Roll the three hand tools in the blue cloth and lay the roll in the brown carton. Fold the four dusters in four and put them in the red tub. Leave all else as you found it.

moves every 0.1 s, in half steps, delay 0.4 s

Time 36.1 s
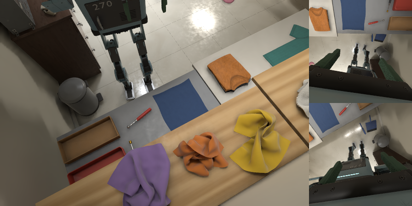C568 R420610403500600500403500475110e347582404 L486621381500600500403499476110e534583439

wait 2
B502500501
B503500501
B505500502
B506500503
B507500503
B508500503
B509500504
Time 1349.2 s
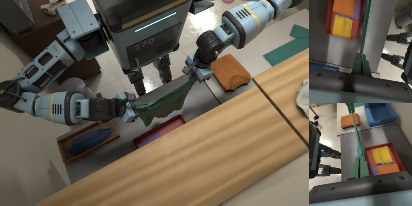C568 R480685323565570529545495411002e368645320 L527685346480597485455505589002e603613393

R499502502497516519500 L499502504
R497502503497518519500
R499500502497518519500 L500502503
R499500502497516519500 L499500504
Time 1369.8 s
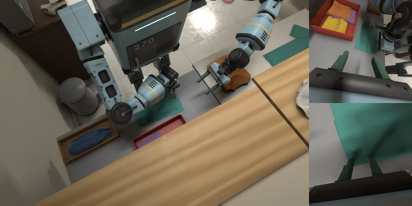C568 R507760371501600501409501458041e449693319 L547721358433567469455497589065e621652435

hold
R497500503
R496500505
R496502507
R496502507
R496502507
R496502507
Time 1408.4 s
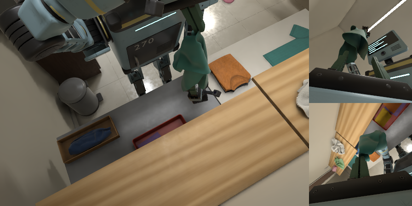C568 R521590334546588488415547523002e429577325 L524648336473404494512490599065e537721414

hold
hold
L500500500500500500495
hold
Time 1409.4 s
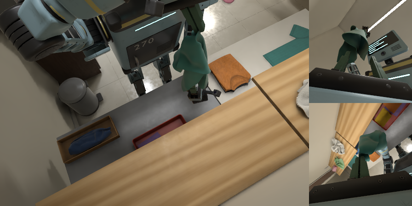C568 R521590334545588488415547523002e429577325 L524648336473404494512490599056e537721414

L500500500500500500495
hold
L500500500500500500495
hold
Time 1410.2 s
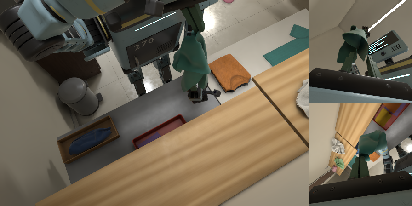C568 R521590334545588488415547523002e429577325 L524648336473404494512490599036e537721414

L500500500500500500495
hold
L500500500500500500495
hold
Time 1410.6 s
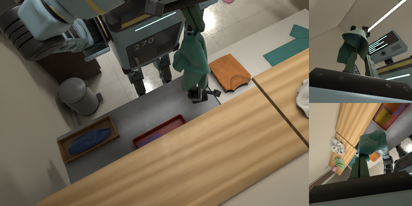C568 R521590334545588488415547523002e429577325 L524648336473404494512490599026e537721414

hold
hold
hold
hold
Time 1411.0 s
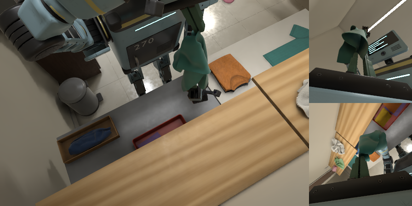C568 R521590334545588488415547523002e429577325 L524648336473404494512490599016e537721414

hold
L500500500500500500495
hold
L500500500500500500495
L500500500500500500497
hold
L500500500500500500497
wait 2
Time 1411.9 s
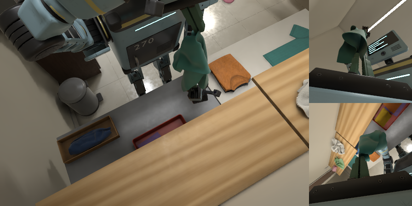C568 R521590334545588488415547523002e429577325 L524648336473404494512490599010e537721414

hold
hold
hold
hold
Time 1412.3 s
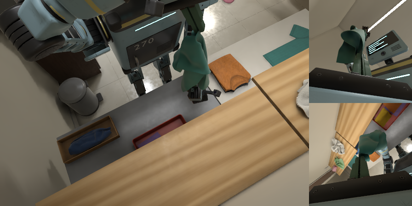C568 R521590334545588488415547523002e429577325 L524648336473404494512490599002e537721414

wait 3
R480508493497490495500 L495492503499496489500e504500498
R460518485493482489500 L491486505495490478500e507500495
R449520480492480488500 L486484504495488472500e508498494
R452520483492480488500 L487484503496488473500e509498495
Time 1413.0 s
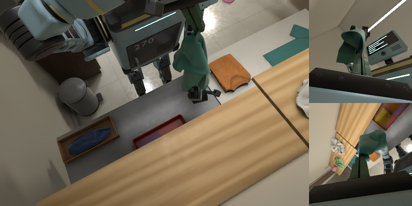C568 R521590334545588488415547523002e429577325 L524648336473404494512490599002e537721414

R455520485492478488500 L491484505495486475500
R458522485492478488500 L492486506495486475500
R460520485492480488500 L492486504496488473500
R460520485492480488500 L490488502496488473500
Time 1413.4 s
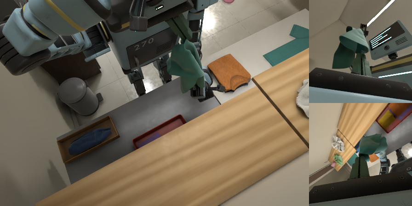C568 R513593330553584490417554510002e419582320 L522645337458409494504492600002e538720413

R462522486492480488500 L492490504495488475500
R463522488492480488500 L492490504496488473500
R466522487492480491500 L492490501501488474500
R466522487492484491500 L493492499505486475500
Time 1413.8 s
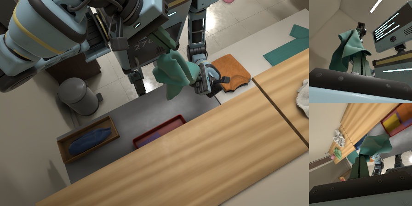C568 R504598327563578494422562493002e405592315 L520641338442419492493495600002e545720412

R466522487495486491500e452540504 L494494500506486477500
R466524487494486492500e455538507 L494494500508488475500
R466524487494486492500e457540508 L494494498509486476500
R466524485495486493500 L495496496509486476500
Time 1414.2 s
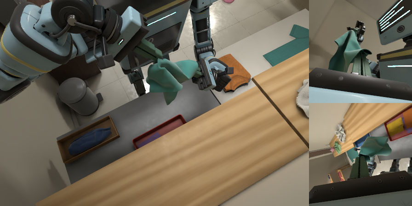C568 R496603324570572499430568478002e394603312 L518639338428432486483499599002e555718411

R465522486495486493500 L496494499508488475500
R466524487494486492500 L496496499511486475500e576462503
R471524488495486491500 L496496499511486475500
R472524490494486492500 L497496497509488476500
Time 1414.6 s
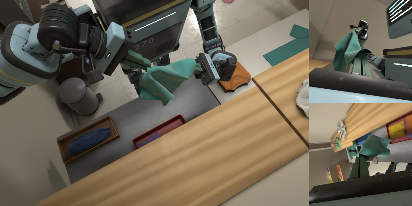C568 R489607322574567503437571469002e384612314 L516638338420445476474497596002e567715413

R472526490494486492500 L497498497509488476500
R476528491495486493500 L498500499509486474500
R480528493495486493500 L498500499509486474500
R484528494494486492500 L500500497509488476500
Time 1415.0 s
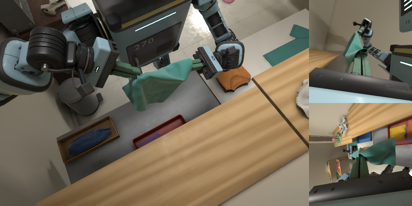C568 R481613318578562509446573458002e375621317 L515637338414466463462496593002e582707413

R490530497495486491500 L500504497509488476500e546438495
R493532499495486491500 L500506497511488475500
R496534502494486492500 L500506500511492475500
R499538502495488493500 L501508498513496475500
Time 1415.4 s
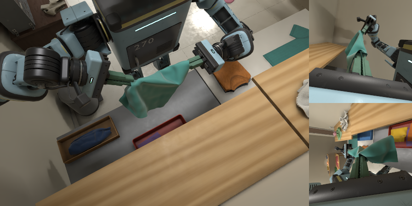C568 R476618317580558514454574451002e368628321 L515637337413483454454498589002e596695413

R502538501495488493500 L503508500516498474500
R502540501494486492500 L502508501516500474500
R500544503494486492500 L500508500515502476500
R500546503495488491500 L500508500515502476500
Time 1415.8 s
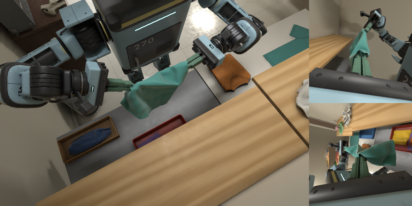C568 R475625316582554520465575443002e364633324 L514638337416503446446500584002e604682410

R500548503494488492500 L500510503516502474500
R500548503495486493500 L502510501516500474500
R500548503494486492500 L502508501516500474500
R500548503494486492500 L503506503515502476500
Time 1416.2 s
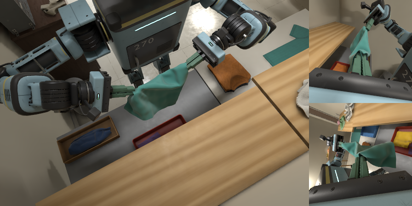C568 R475636317583549527477574436002e362636327 L515640337419527449447500585002e608672405

R500548503495486493500 L503508503515502476500
R503548503495488493500 L503508503516500474500
R502548504494488492500 L502506501516500474500
R502546504494488492500 L502506501516502474500
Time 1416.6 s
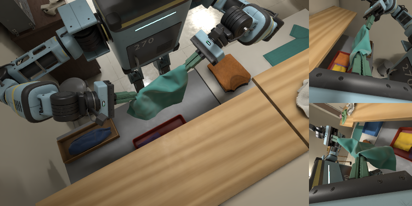C568 R475646318583545534489572431002e360638329 L515641337426549454447500585002e608662398

R503542503497492495500 L500506503515502476500
R505542504 L502504501513502475500
R509542505 L502502501513502475500
R514542509 L499502502513502475500
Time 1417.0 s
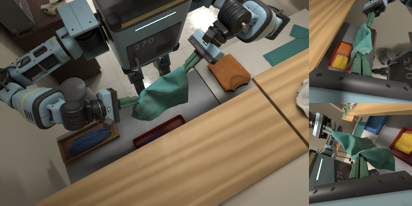C568 R475656318582542539499569428002e360641329 L515643338435565460448500585002e606651391

R517542511 L496502502515504473500e475442474
R519540511 L496500499515504473500
R521538512e513504485 L496500499513502475500
R522540514 L496500499513502475500
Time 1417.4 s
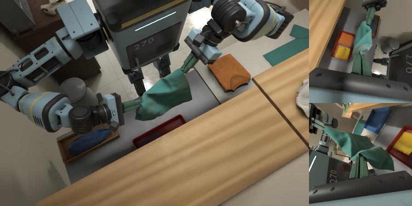C568 R477666319581540542503568427002e361643327 L515644338450581470450501586002e602642385

R527538515 L496498499513502475500
R528536516 L493496499513504475500e460454477
R528538516 L493496499513504475500e460446482
R527534515 L493496499512502476500e462444489
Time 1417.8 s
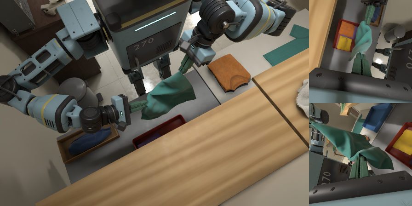C568 R482675322581540542503569427002e363645325 L514645338467593481452501588002e596631378

R515522510 L496498499507502485500
R505506504
hold
R500498500500498500500
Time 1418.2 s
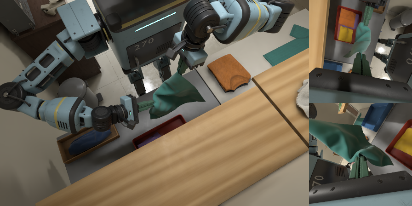C568 R488684325581541542503569427002e368648320 L513644338485599492454500589002e587621373

hold
R500500500
hold
hold
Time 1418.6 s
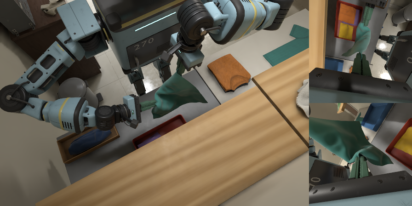C568 R489685326581541541503568427002e370649319 L513644338489599494455500589002e584617372

hold
hold
hold
hold
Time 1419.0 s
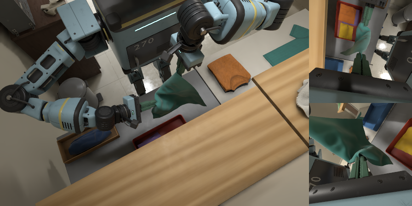C568 R489685326581541542503568427002e370649319 L513643338489599494455501589002e584617372

hold
hold
hold
hold
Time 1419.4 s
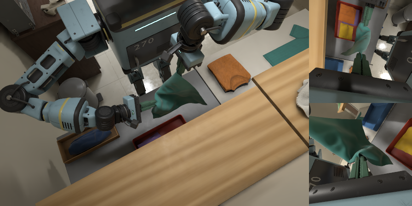C568 R489685326581541542503568427002e370649319 L513643338489599494455501589002e584617372

hold
R500500500500500500528
hold
hold
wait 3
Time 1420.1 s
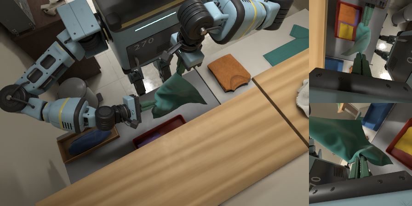C568 R489685326581541542503569427003e370649319 L513643338489599494455501589002e584617372

hold
hold
hold
hold
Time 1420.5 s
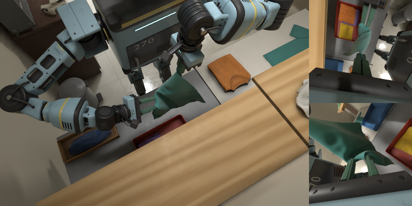C568 R489685326581541542503568427030e370649319 L513643338489599494455501589002e584617372

hold
hold
hold
hold
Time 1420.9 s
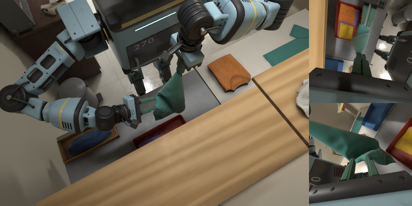C568 R489685326581541542503568427030e370649319 L513643338489599494455501589002e584617372

hold
hold
R484492491494498495525
R467484483488494490500
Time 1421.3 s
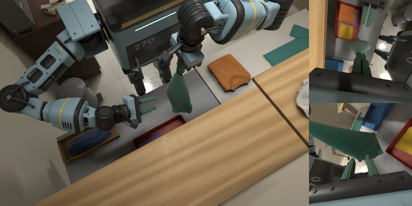C568 R489685326581541542503568427030e370649319 L513643338489599494455501589002e584617372

R461480481486492488500
R466482482486492488500
R475484487485490487500
R481484492482488485500
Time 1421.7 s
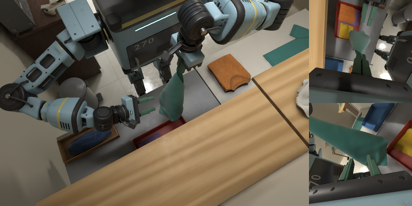C568 R488685326582540542505567426037e369649320 L513644338489599494455500589002e584617372

R482482490480486483500
R484484491479484482500
R485486493477484481500
R485486493477484481500
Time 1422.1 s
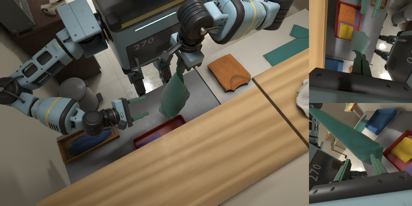C568 R480680322582537543518556419055e364647325 L513643338489599494455501589002e584617372

R488484493479484482500
R491486495479484482500
R493488496477484481500
R493488496477484481500
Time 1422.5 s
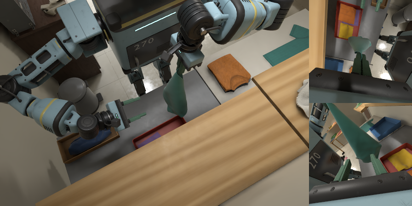C568 R476677320582532547534538414055e362646326 L513644338489599494455501589002e584617372

R495488496479482482500
R497490497480484483500
R500494500488490490500
R500498500495498496500
